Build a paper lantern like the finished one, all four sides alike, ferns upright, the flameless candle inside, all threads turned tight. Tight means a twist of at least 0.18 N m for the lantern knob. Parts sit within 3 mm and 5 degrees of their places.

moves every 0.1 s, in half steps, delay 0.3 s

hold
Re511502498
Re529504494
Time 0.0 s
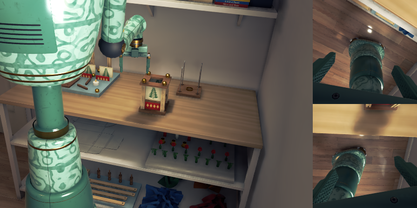C528 R482638586500600500600500505110e466584515 L386644572500600499600500505110e357585506

Re536502491
hold
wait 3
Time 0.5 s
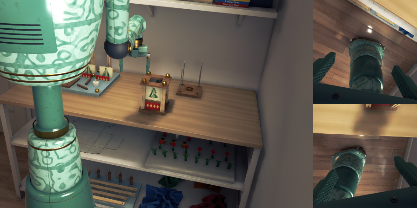C528 R482638586500600500600500505110e472585514 L387644572500600499600500505110e357585507

B501500498
B503499492
B505498485
B507497479
B509496472
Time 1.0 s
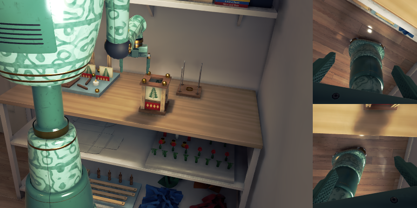C528 R483638585500600500600500504110e472585514 L387644573500600499600500504110e358585508

B511495465
B513494459
B516493453
B518492448
B519491443
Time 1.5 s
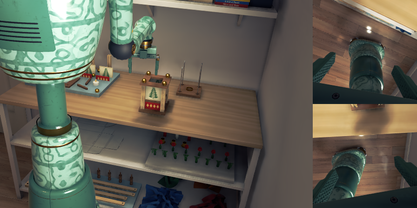C528 R496638582500600500600500493110e477585513 L399644581500600499600500492110e362585519

B520490438
B522489433
B523489430
B524488426
B525488423
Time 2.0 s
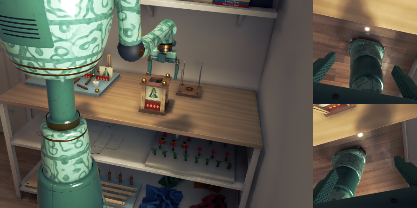C528 R520638572500600500595500470110e485585508 L426644592499600499595500469110e376585541

B525488421
B526487419
B526487419
B527487418
B527487418
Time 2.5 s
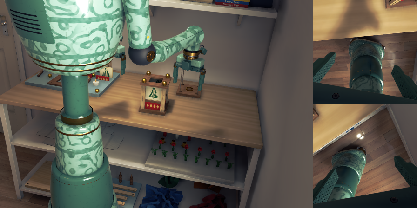C528 R547638550500600500582500443110e495585500 L463644598499600500582500443110e400585563

B527486418
B526487420
L500498497 B525488422
B525488423
B524488427
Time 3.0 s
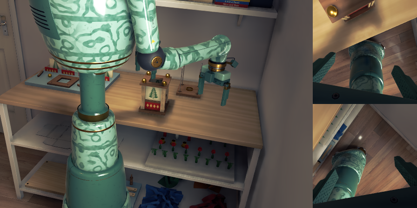C528 R567638519499600500560500420110e502585488 L502644591499600500560500420110e431585578

B523489430
B521490435
B520490439
B518491443
B517492448
